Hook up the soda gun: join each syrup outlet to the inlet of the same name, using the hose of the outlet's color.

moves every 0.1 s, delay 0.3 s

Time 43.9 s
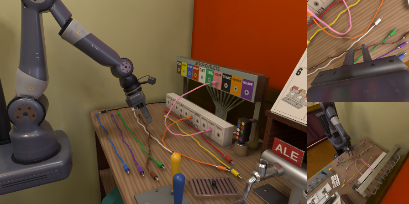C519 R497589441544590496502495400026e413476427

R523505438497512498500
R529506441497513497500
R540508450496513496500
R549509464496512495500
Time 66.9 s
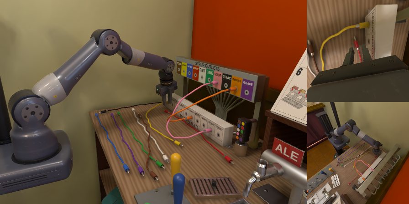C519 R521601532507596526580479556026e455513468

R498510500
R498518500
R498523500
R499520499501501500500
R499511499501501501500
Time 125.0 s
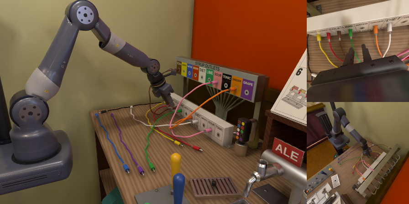C519 R519590496540586530561499421026e436486444

R437501495499475501500
R438501501500476500500
R439501508500475501500
R439501513500475501500
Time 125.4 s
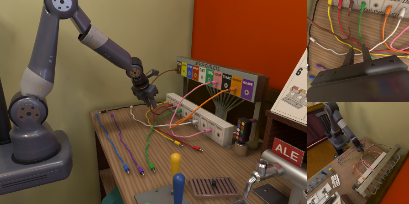C519 R493590490527587542585499448026e423479437

R442502519500476501500
R443503523500475500500
R445503527499475500500
R446503530499475501500
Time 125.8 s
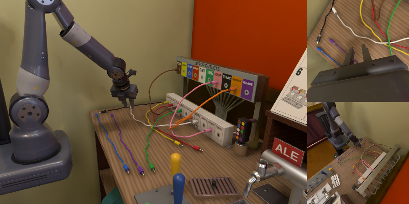C519 R467590494510587549598499482026e413476434

R449506530500476501500
R451509530500477501500
R459513525500482500500
R468516520500488500500
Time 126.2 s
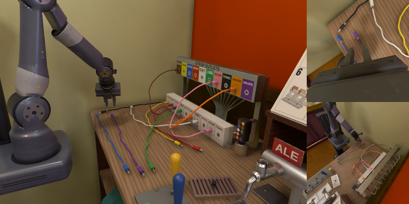C519 R443592505491587548598500518026e410476439

R480516513500494501500
R491514506
R497508502
R499502500501500500500
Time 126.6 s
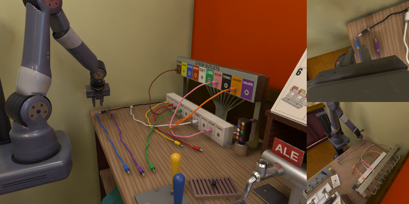C519 R428597515481587545592500539026e411478446

hold
hold
R501503500500500500494
R501508500500499500500
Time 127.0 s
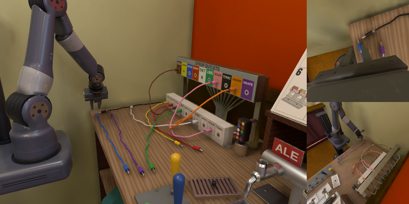C519 R426601516480587545591500541026e413480450

R500514501500498500500
R500518502500498500500
R501517502
R501514501
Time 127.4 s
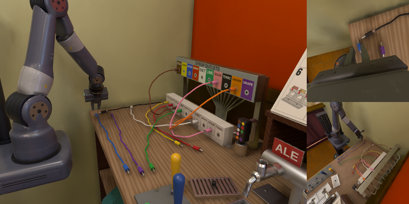C519 R426603517479587545591500542020e415481453

R500510500
R500506499
R500502499
hold
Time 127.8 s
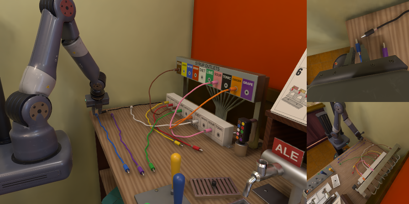C519 R426611518479587544590500543020e418485459

hold
R500499499500500500480
hold
hold
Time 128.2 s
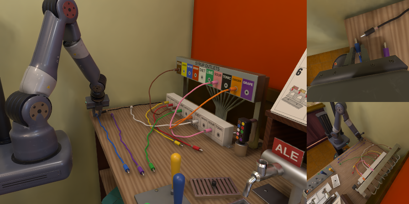C519 R426612518479587544590500543020e419485460

R500500499
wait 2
R500489499
R502477498500502500500
R513466491498509499500
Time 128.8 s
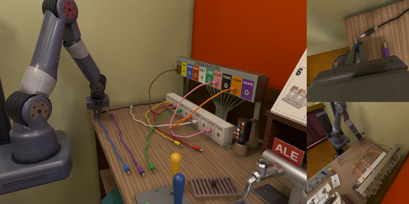C519 R426612518479587544590500543013e419485460

R527461483496516499500
R540468474495523499500
R550480468494528499500
R554490465494530499500
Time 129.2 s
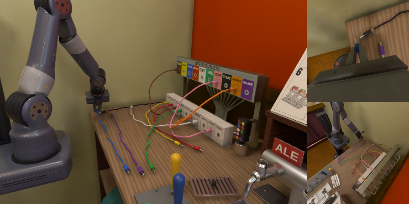C519 R430601515483588544594500535013e412479447

R556495464495530499500
R556499467496529500500
R559500469497530500500
R561500474499530500500
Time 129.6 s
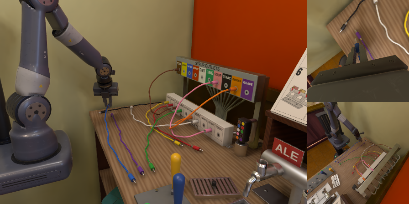C519 R451593502502592540600500495013e411476437

R563501480501530499500
R565501489503530497500
R566501497504530496500
R565502507504530495500
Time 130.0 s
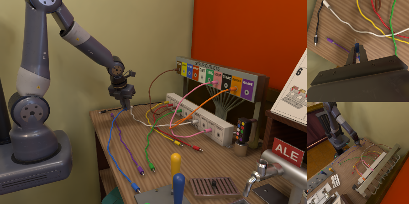C519 R477592490518593533588500452013e419478438

R563503515504529495500
R562506519503523495500
R558511519502516496500
R547520517502509497500
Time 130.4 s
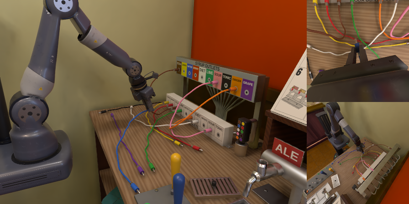C519 R505593490536590526558499419013e432484445

R535525514
R524520510
R516512507
R507504503
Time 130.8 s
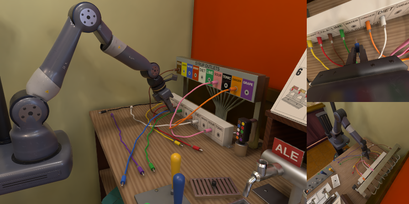C519 R528599498545587519540500408013e447496453

hold
R499499500
hold
hold
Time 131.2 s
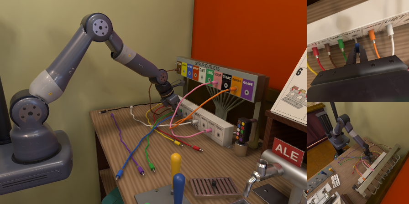C519 R534604501546587520540500409013e451500455

hold
R501500500
R504500501
R505499501
R505499501
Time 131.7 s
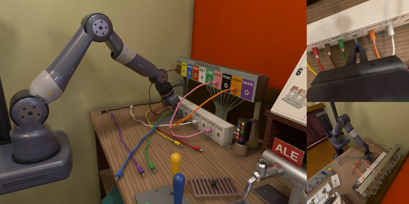C519 R534604501546587520541500409013e451500455

R506499502
R507499503
R508498504
R510498504
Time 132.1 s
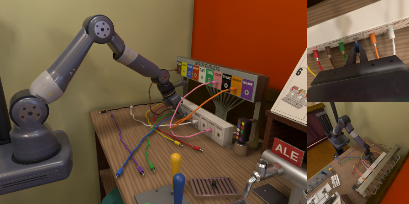C519 R537604502545587520541500409013e452502456

R512499505501500498500
R513499506
R514499506
R513499506
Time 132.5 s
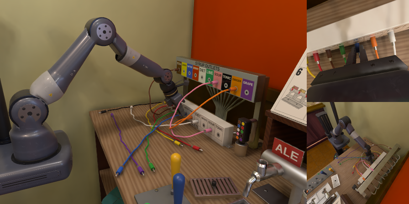C519 R539604503544588519540499409013e454504457

hold
hold
hold
R504499502
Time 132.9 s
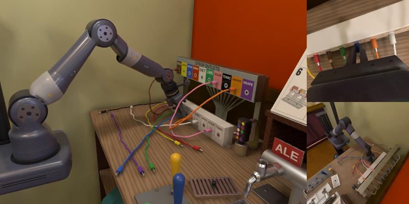C519 R540604503544588518540499408013e455505457

R497499499
R496499498
hold
hold
R498498499500500501513
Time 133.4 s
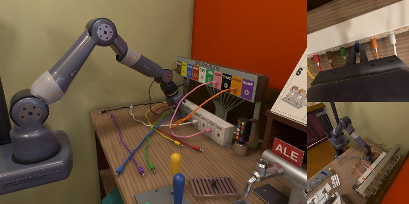C519 R540604503546586520540499408013e454503457

hold
R499498499
hold
hold
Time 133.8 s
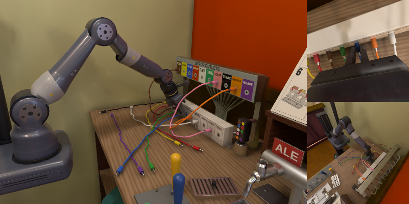C519 R539604503546587520540500408025e454503457

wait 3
R494491497
R487482493500501499500
R476475484500506499500
R467473475500512500500
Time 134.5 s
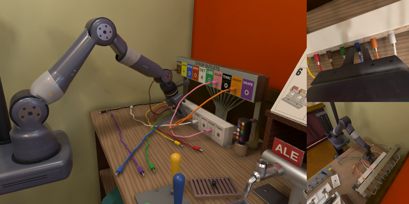C519 R539602503545587520540500408026e453502456

R462478469500520499500
R460485466500526499500
R460491465500530499500
R462493464500530499500
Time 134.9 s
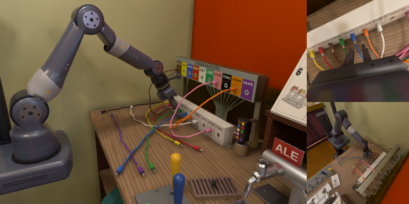C519 R526592493550586512524499403026e440490451

R463495462499530498500
R465496459499531498500
R467498456499531499500
R471499455499530499500
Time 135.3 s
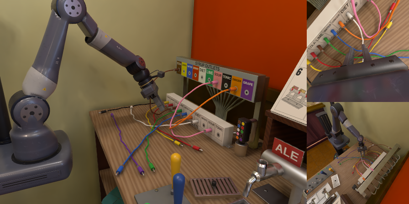C519 R509589478552585489480499402026e428483447

R473500453499531499500
R475501451498531499500
R478502451498530499500
R481502451498530500500
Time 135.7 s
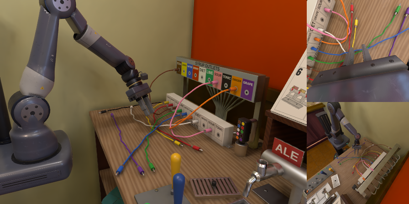C519 R496588459543583465438499422026e422480442

R482502450498530500500
R483503450498530499500
R483504450498531500500
R484505452498530500500
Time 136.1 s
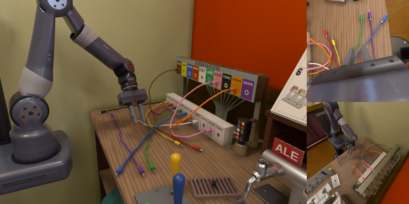C519 R487589437524582448410499456026e423479439

R484507451498530500500
R484509452498529500500
R487513460498522500500
R489516466499516501500
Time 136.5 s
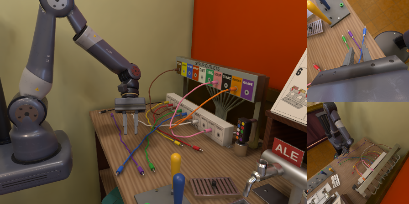C519 R480591416498580440400499502026e428481433

R493517480499508501500
R497515492499503500500
R499509499
hold
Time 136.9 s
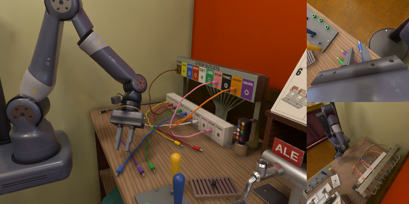C519 R475598402482579441404498527026e436483429

hold
hold
R500503499501500500494
R500508498
R499515497500501500500
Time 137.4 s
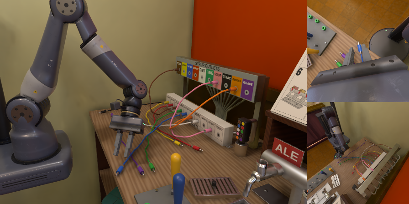C519 R475600402482579441404498527026e438484429

R498519497500502500500
R498518497
R498515497
R498511498
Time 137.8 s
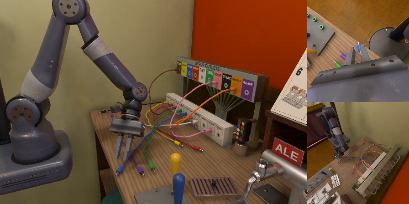C519 R474605401481579442404498528020e443487429

R499506499
hold
R499501500
R499500500500500500480
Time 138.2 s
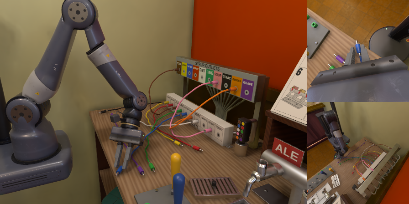C519 R474611400481579442404498529020e447490429

hold
hold
hold
hold
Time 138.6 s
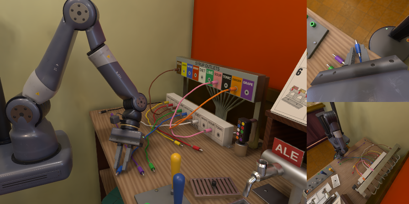C519 R474611400481579442404498529014e447490429

hold
R500489500
R501477502500499500500
R504464511500494500500
R508455522500488500500
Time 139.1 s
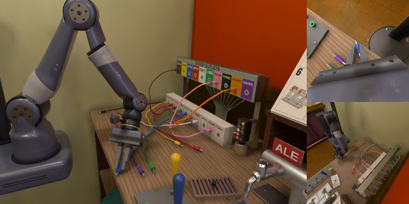C519 R474611400481579442404498529013e447490429

R511454532500481500500
R514457539500475500500
R516460545500473500500
R516463546500473500500
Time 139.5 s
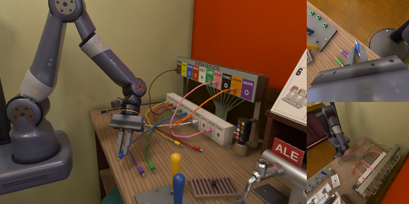C519 R477594407489579440401498516013e430481431

R518465549500471500500
R519468551500471500500
R519470553500472500500
R520471554501472500500
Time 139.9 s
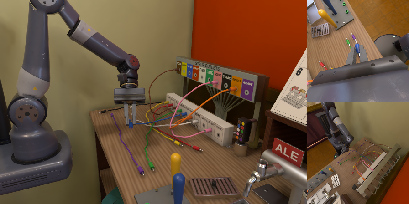C519 R484577427514579440403498475013e416477433

R520473555501471500500
R520476556501471499500
R521477559500471499500
R521480557500472500500
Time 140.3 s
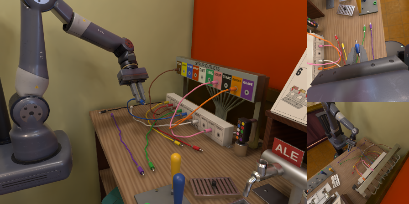C519 R492564450537579452423498437013e411476435

R521481559501471500500
R521481559501471500500
R522482560501470499500
R524485559501470500500
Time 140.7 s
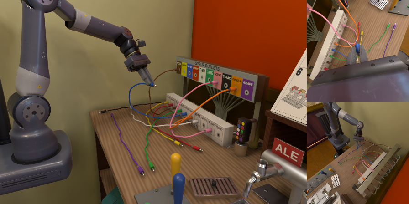C519 R502555476554579472457498410013e413477439

R528489558501471500500
R533495555501472499500
R539507546501473499500
R544517536501476500500
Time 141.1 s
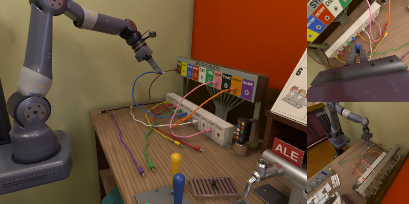C519 R511547503561579499500498400013e420480446

R544521525501484500500
R538519516501492500500
R530513510
R519505505
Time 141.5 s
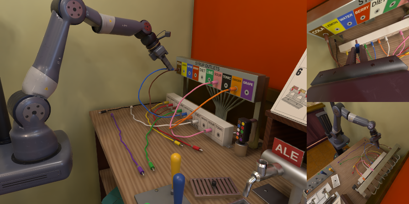C519 R529551522557579521537499407013e434489456

R509501501
hold
hold
hold
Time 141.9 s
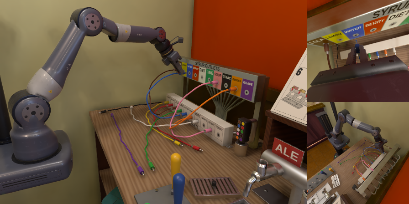C519 R540556527556579525541499409013e442496460

hold
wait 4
R501498499
R503498500500500499500
R504499500
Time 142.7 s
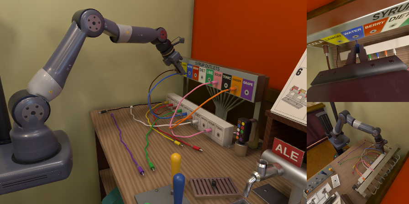C519 R540556527556579524541500409013e442496460

R505499501
R506499501
R507499502
R508499503501500499500
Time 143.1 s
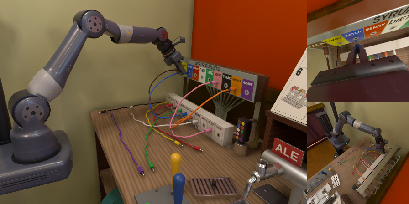C519 R542556527556579524541499409013e444497461

R509498503
R510498504
R511498504
R512498505
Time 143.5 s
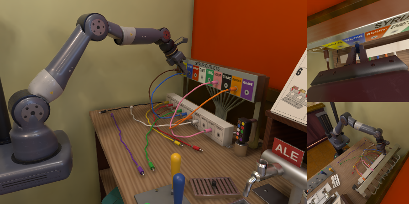C519 R545556528556579524541499409013e446500462

R513498505502500497500
hold
R513498505
hold
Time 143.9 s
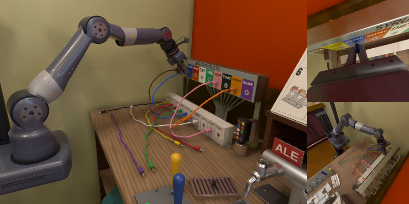C519 R545556529555580524540499409013e447502463

hold
R515498506
R516498507
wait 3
R517498507
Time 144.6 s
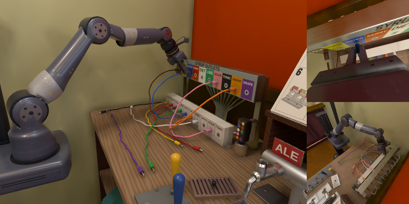C519 R545556529555581523540499408013e448503464

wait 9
R509498503
R501498500502500496500
R499498499
hold
hold
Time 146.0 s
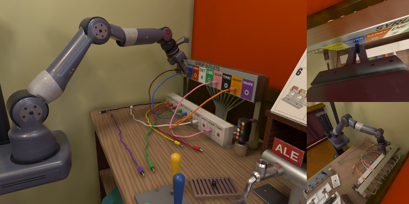C519 R546556529556580524540499408013e447501463

R498497498
R496497497
hold
hold
